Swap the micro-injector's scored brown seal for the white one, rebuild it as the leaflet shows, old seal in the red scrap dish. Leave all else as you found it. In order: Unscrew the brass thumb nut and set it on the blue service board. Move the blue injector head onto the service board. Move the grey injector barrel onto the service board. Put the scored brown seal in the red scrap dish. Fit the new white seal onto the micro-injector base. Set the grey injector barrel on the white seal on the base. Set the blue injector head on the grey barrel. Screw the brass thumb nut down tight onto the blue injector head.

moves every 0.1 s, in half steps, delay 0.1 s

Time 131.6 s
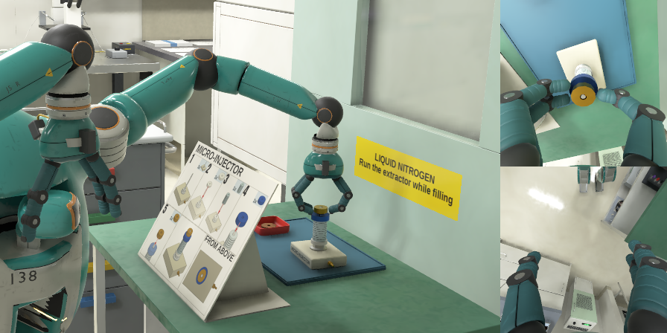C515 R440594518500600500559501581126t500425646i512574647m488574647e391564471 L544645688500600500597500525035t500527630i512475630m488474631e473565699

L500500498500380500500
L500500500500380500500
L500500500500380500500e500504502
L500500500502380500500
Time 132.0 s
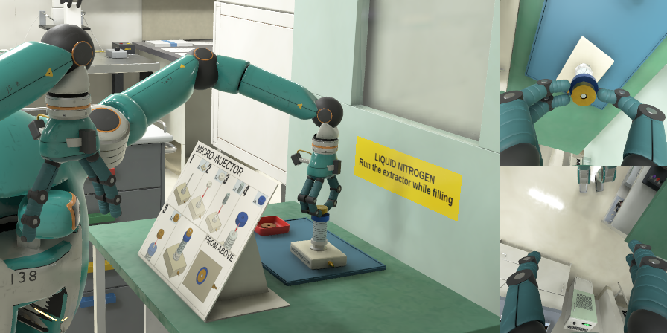C515 R440594518500600500559501581126t500425646i512574647m488574647e391564471 L545645688500600500531500595035t500527630i512475630m488474631e473565699

L500500500500382500500
L500500500500380500500
L502498500500380500500
L500500500500384500500t500495500i500504500m500505500
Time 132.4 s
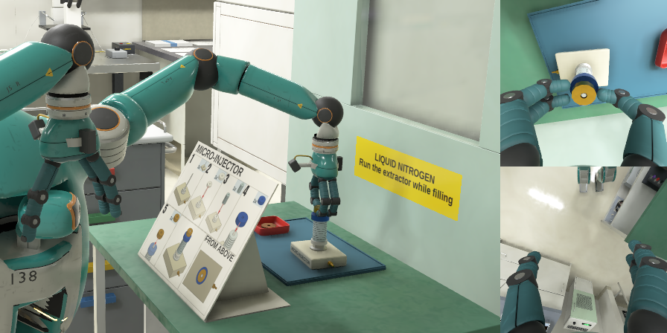C515 R440594518500600500559501581126t500425646i512574647m488574647e391564471 L545645688500600500456500590035t500527630i512475630m488474631e474565698

L500500500500406500500i500505500
L500500500502432500500t500495500m500505500
L500500500500462500500t500502500i500505500m500505500
Li500505500m500505500
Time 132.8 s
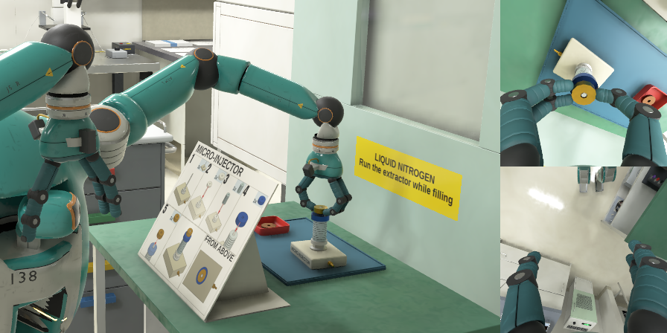C515 R440594518500600500559501581126t500425646i512574647m488574647e391564471 L545645688500600500417500556026t500523630i512479630m488479631e474565698

L500500500500498500500i500505500m500505500
Li500499500m500505500
Lm500506500
L500500502500504500500t500496499i500502499m500501499
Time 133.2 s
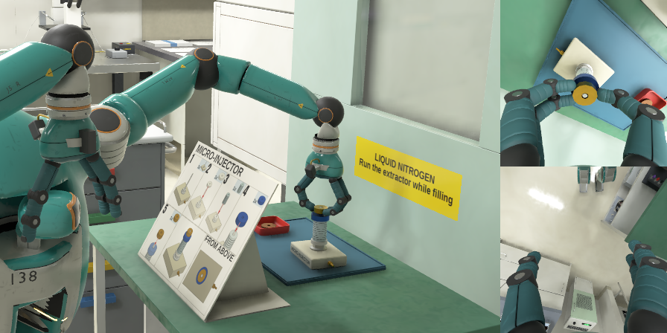C515 R440594518500600500559501581126t500425646i512574647m488574647e391564471 L545645687500600500416500555026t500526630i512480631m488484632e474565698

L498500500500524500500t500494498i500505498m500503498
L498500500500550500500t500492497i500507497m500504496
L498500500500580500500t500494498i500506498m500504497
L500500500500602500500
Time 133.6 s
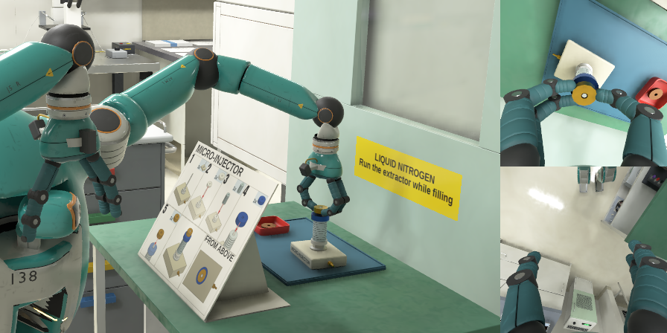C515 R441594518500600500559501581126t500425646i512574647m488574647e391564471 L545645687500600500449500586022t500522629i512482630m488484630e474565698

L500500500500614500500m500505498e497506504
L498500500500616500500t500494498i500506498
L500500500500616500500t500494497i500507497m500506497
L500500502500616500500t500493497
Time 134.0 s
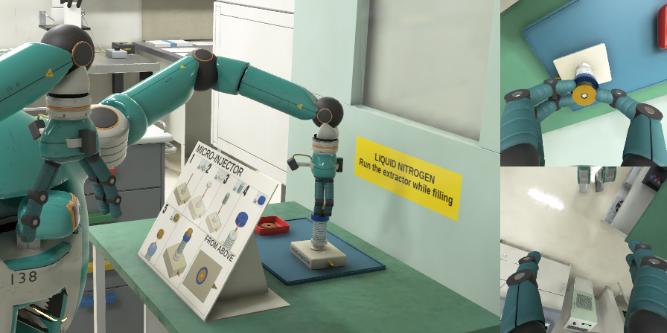C515 R440594518500600500559501581126t500425646i512574647m488574647e391564471 L545645687500600500531500595022t500522629i512482630m488484630e473566699

L500500502500616500500
L500500502500616502500
L500500502500618502500
L500500502498616500500
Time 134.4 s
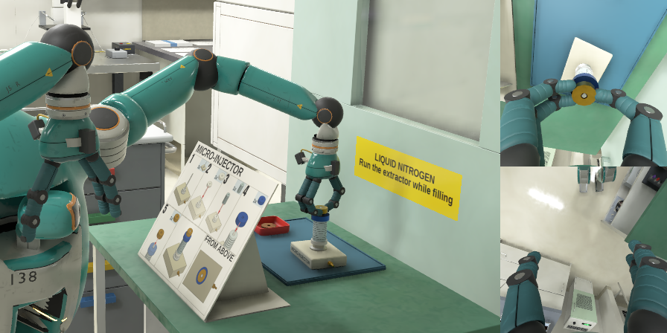C515 R440594518500600500559500581126t500425646i512574647m488574647e391564471 L544645687500600500592500539022t500522629i512482630m488484630e474566698

L500500502498616500500
L502500502500616500500
L502500502500616500500
L502500502500616500500
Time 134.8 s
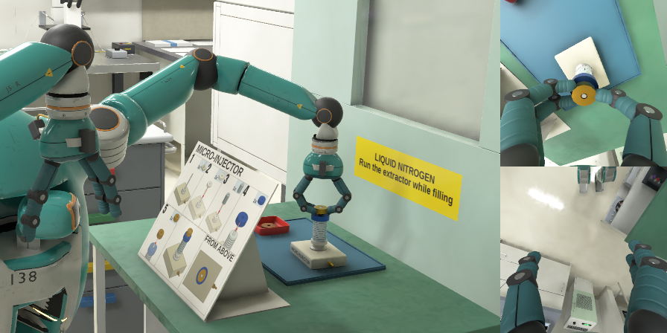C515 R440594518500600500559500581126t500425646i512574647m488574647e391564471 L544645688500600500594500465022t500522629i512482630m488484630e473565699

L502500502500616500500e499506504
L502500502498616502500
L502500500498616502500
L502500500500616500500
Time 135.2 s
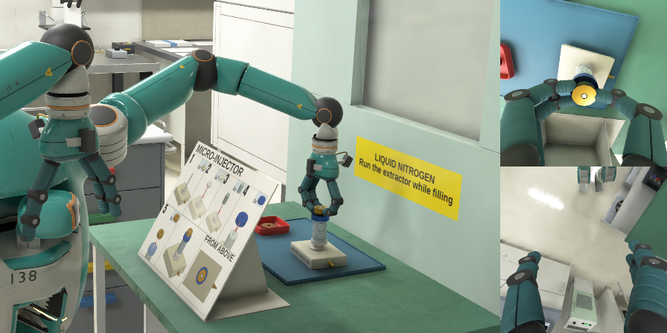C515 R440594518500600500559500581126t500425646i512574647m488574647e391564471 L544645688500600500525500403022t500522629i512482630m488484630e473566699

L502500500500616500500
L502500500500616500500
L502500500498616500500
L502500500498616500500
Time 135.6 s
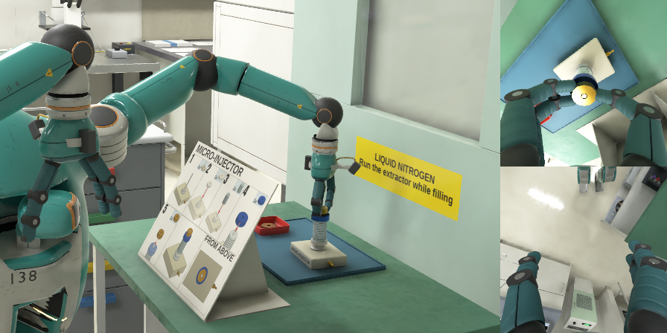C515 R440594518500600500559500581126t500425646i512574647m488574647e391564471 L544645688500600500452500412022t500522629i512482630m488484630e473566699

L502500500500616500500
L502500498500614500500
L500500498500594502500
L500500498500568502500i500507497m500505498
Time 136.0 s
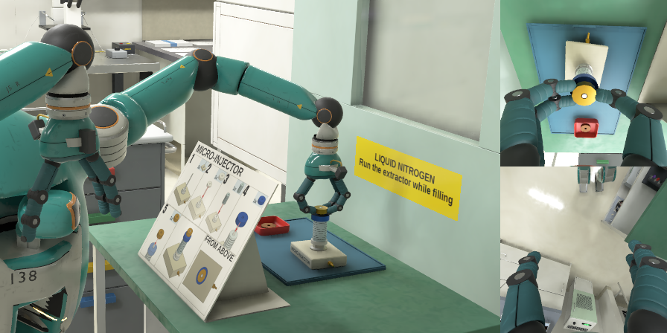C515 R440594518500600500559501581126t500425646i512574647m488574647e391564471 L545645688500600500404500472022t500522629i512482630m488484630e474566699

L500500500500536500500t500495497i500506497
Lt500496498i500505498m500503499
hold
hold
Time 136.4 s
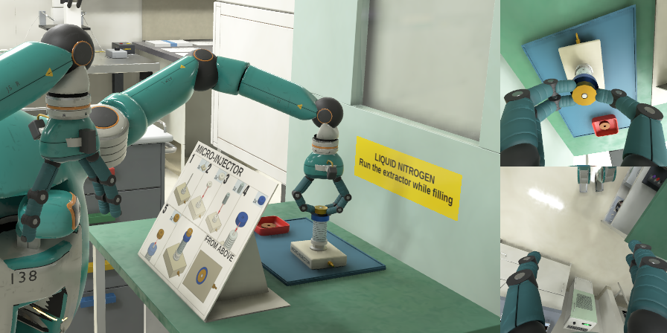C515 R440594518500600500559501581126t500425646i512574647m488574647e391564471 L545645688500600500401500488022t500523629i512482630m488484631e474566699

Lt500498499i500503499m500502499
L500500500500496500500t500499500i500501500m500501500
L500500500500484500500t500501500i500499500m500499500
L500500500500468500500t500503500i500497500m500497500
L500500500500440500500t500504500i500496500m500496500
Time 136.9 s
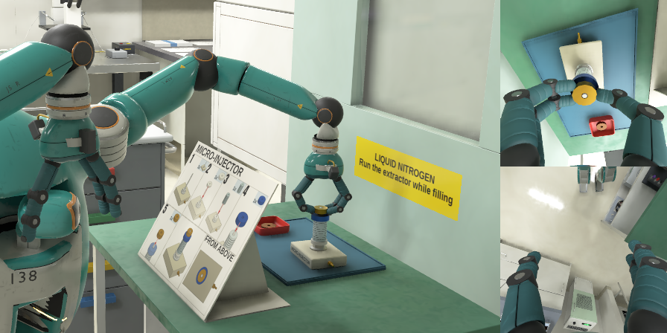C515 R440594518500600500559501581126t500425646i512574647m488574647e391564471 L545645688500600500404500471026t500525629i512480631m488482631e474566699

L500500500500412500500t500505500i500494500m500491500
L500500500500394500500t500504500
L500500500502386500500t500501500m500495500
L500500500502384500500t500499500
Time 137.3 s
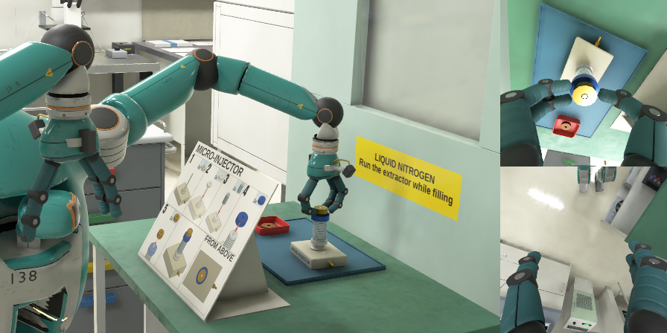C515 R440594518500600500559501581126t500425646i512574647m488574647e391564471 L545645688500600500444500417036t500529629i512475631m488475631e474565698

L498500500500382500500
L498500500500382498500
L500500502500382498500
L500500500500382500500
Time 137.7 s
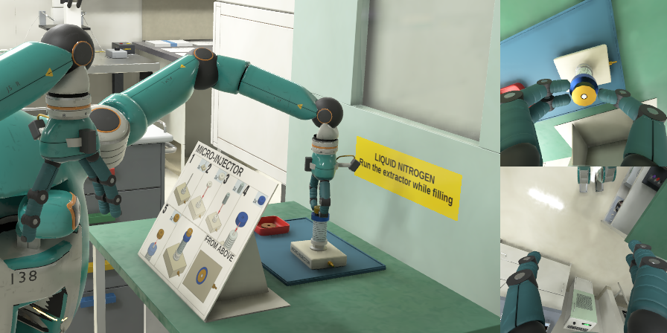C515 R440594518500600500559501581126t500425646i512574647m488574647e391564471 L544645688500600500527500404035t500527629i512475631m488475631e473565698

L500500500500382500500
L500500500500382500500
L500500500500382500500
L500500498500382500500e502506502
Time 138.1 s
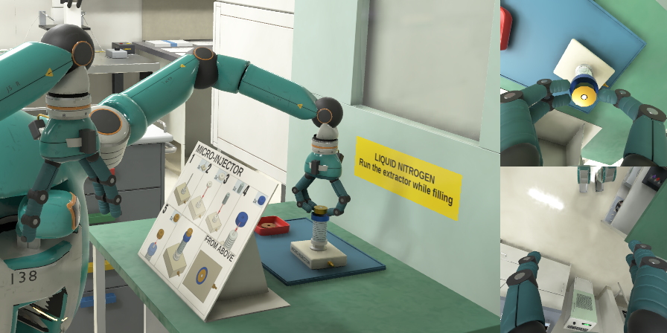C515 R440594518500600500559501581126t500425646i512574647m488574647e391564471 L544645688500600500591500459035t500527629i512475631m488475631e474564698

L500500498502382500500
L500500498502382500500
L498502502502382500500
L500500500500380498500
